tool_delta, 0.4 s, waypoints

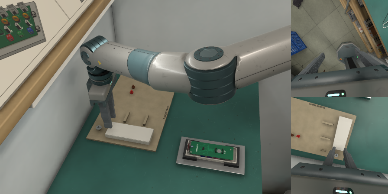R -147 711 719, 2 100 1, -17 1 -99, 34. L 591 461 161, 0 100 0, -76 0 65, 128. Base. Camera 785, -3 65 76, 100 5 0

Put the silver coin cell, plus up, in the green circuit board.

R442493517499498499500 L500500500
